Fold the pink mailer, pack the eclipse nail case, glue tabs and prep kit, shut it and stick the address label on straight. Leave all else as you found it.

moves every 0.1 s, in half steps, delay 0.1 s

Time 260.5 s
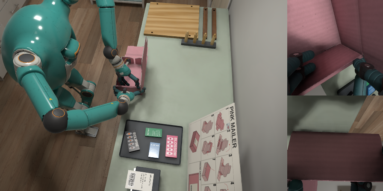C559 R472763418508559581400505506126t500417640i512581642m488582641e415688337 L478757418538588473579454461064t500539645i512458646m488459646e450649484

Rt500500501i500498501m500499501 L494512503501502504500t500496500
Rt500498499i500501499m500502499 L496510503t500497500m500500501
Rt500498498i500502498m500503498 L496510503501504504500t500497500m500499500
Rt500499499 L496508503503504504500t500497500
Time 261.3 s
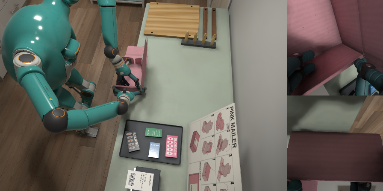C559 R472763418508559581400505506126t500413637i512583640m488585639e415688337 L477757418536589471578454457067t500542645i512458646m488458647e451650486

hold
hold
Rt500501500 Lt500499501
hold
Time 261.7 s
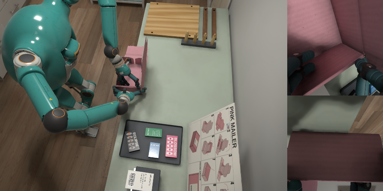C559 R472763418508559581400506506126t500413637i512583640m488585639e415688336 L477757418536589471578454457068t500543646i512458646m488458647e451650486

Rt500498498i500503498m500503498
Rt500490492i500512493m500510494 Lt500499500
Rt500489491i500512493m500510494
Rt500493495m500508495
hold
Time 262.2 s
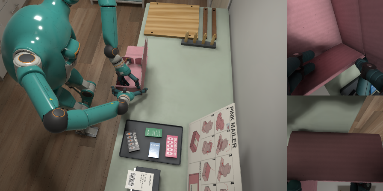C559 R472763418508559581400505506126t500403630i512595634m488594634e415688336 L477757418536589471578454457068t500543646i512458646m488458647e451650486

Ri500502499 Lt500499500
Rm500501499
hold
hold
Lt500499500
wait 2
R499502482500500502500
R496500466
R494492454501498504500 Lt500499500
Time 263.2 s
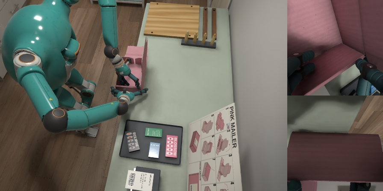C559 R472763415507559581400505506126t500403630i512597632m488595633e413688335 L477757418536589471578454457069t500544645i512458646m488458647e452650486

R493486450501498506500
R494476456501498506500
R496472468501500506500e489478496
R499480484
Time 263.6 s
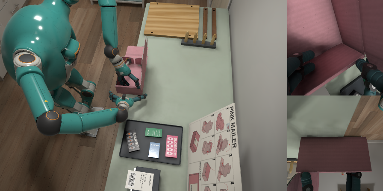C559 R470759406504558581400501505126t500403630i512597632m488595633e409684333 L477757418536589471578454457069t500544645i512458646m488458647e452650486

hold
hold
R500502500 Lt500499501
L500504500
L500500500
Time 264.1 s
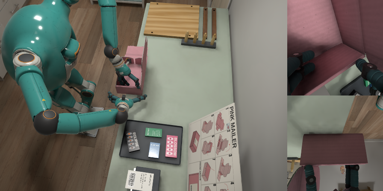C559 R470757404504558581400500505126t500403630i512597632m488595633e409684333 L477757418536589471578454457069t500544645i512458646m488458647e451650486

L500496502
L498496502500496502500
L496498503500494502500
L494500503500492500500
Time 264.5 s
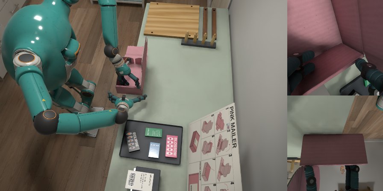C559 R470757404504558581400500505126t500403630i512597632m488595633e409684333 L477756419536589472579455458069t500543646i512458646m488458647e451649486

L496500503500492500500
Lt500500499
hold
hold
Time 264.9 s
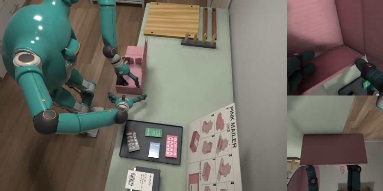C559 R470757404504558581400500505126t500403630i512597632m488595633e409684333 L477756419537589473581455462069t500543645i512458646m488458647e451649486

R500500500 L498506500
L496512503
L496514503
L498518502
L498520502t500498501
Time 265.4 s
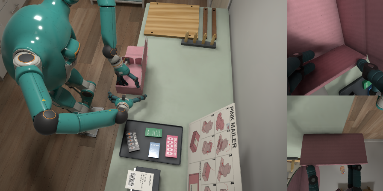C559 R470757405504558581400500505126t500403630i512597632m488595633e409684333 L476757419538589473580454462071t500546645i512458646m488458647e451650486

L497524505t500496501
hold
Lt500493501
Lt500492501
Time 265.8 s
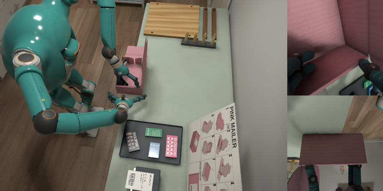C559 R470757405504558581400500505126t500403630i512597632m488595633e409684333 L476758419539588472579452462074t500549645i512458646m488458647e451651485

Lt500491501
Lt500490501
Lt500489501
Lt500488501
L499526504t500488501
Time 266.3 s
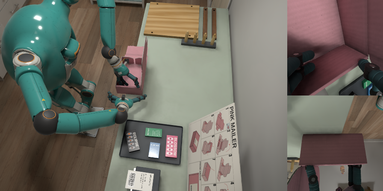C559 R470757405504558581400500505126t500403630i512597632m488595633e409684333 L476758419540587472579452462073t500547645i512458646m488458647e451651485

L497530507t500487501
L495534507
L495538507t500486501e504518489
L495540509t500485501
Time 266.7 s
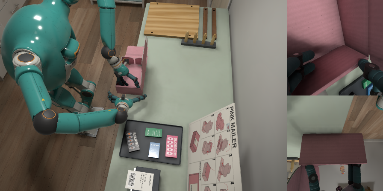C559 R470757405504558581400500505126t500403630i512597632m488595633e409684333 L476759419541587471578450463073t500548645i512458646m488458647e451651485

L494542509t500491500i500503500m500503499
L494544509t500489500i500506500m500506500
Lt500483499i500510499m500509499
Lt500482500i500507499m500506499
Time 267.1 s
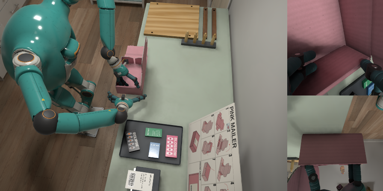C559 R470757405504558581400500505126t500403630i512597632m488595633e409684333 L475759420542586470578449463071t500552644i512463646m488463646e452652485

Lt500484501i500501500m500501500
Lt500491502i500492501m500492501
Lt500490502
Rt500504503i500496502m500495503 L497534507i500501500m500501500
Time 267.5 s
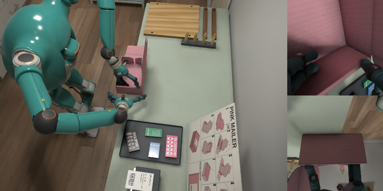C559 R470757405504558581400500505126t500403630i512597632m488595633e409684333 L475760419542586470578449463075t500553644i512460647m488461647e452652485

Rt500511509i500488507m500488508 L501514504t500487502i500501500m500501500
Rt500511509i500488508m500488509 L505494503t500483501i500509499m500509499
Rt500511508i500489507m500488508 L507472505510506512500t500472498i500517497m500517497
Rt500512508i500488508m500487508 L508454511512512512500t500466493i500523495m500523494
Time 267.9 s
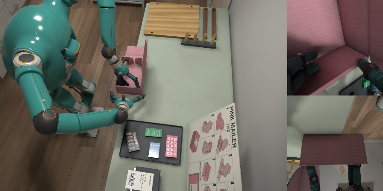C559 R470757404504558581400500505126t500414639i512585640m488583641e409684333 L476756420538589473579454460053t500539645i512468646m488470646e451649486

Rt500512507i500488507m500486505 L512438520516522511500t500471492i500519495m500518495
Rt500511505i500489505m500487503 L510436535520534511500t500510503i500489503m500488503
Rt500510502i500488502m500489501 L501450551521546506500
Ri500488501m500488500 L495478540513534504500t500519505
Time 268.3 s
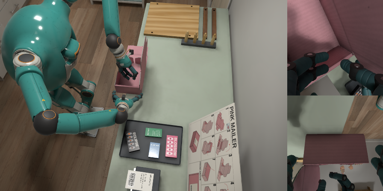C559 R470757404504558581400500505124t500428646i512571647m488567647e409684333 L478743427526594477569465437040t500529645i512472646m488472646e453644501

Rt500504500i500488500m500495500 L497496515504512501500
Rt500507500i500496500m500496500 Lm500497500
Rt500509500i500496500m500498500
Rt500504501i500497500m500495500
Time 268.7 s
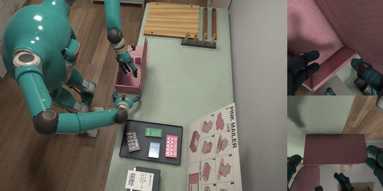C559 R470757404504558581400500505106t500437646i512561647m488560647e409684333 L477742429525594478566467432053t500536646i512466647m488465647e454644503

R500500500t500498500i500499500m500498500 L500500500
R500500500t500502499i500499500 L500500502
L497496509502508500500
Rt500508501i500493501m500494501 L495494517506514499500
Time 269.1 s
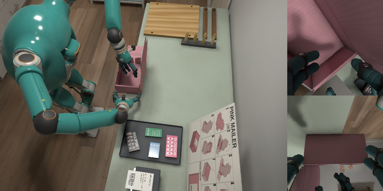C559 R470757404504558581400500505102t500439646i512559647m488558647e409683333 L477742430524594478564467431054t500536646i512466647m488465647e454644504

R498502502t500501500i500499500m500501500 L496492521506516499500
Rt500506500i500496500m500495500 L494492523506520499500
Rt500498499i500503499m500503499 L483496552511540496500
R498500498498500500500 L470498584517560493500
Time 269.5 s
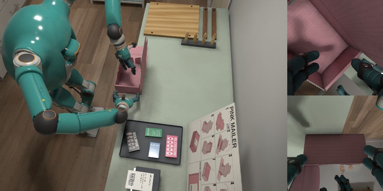C559 R470757404504558581400500505096t500443646i512556647m488555647e409684333 L474740440521595479543472414054t500536646i512466647m488465647e454642512

R489488494489490494500 L468502605513558496500
R478476488479478487500i500501500 L472506615504544501500e493502619
R466464482470466481500 L482516619490516512500e487518644
R460456481463456474500 L493522619476488525500e478546664
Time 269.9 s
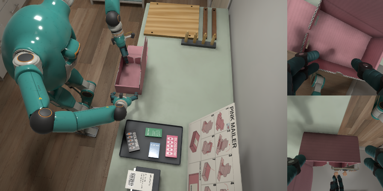C559 R465753401498569572401509489100t500441646i512558647m488558646e406677333 L469741462514596475521472406054t500536646i512466647m488465647e452643538

R470458491458450471500 L497528620467470532500e460568676
R483466507454450472500 L499530618464462535500
R498474523454450472500 L496534612462456539500e420596656
R512482532456448471500 L488536604459452542500
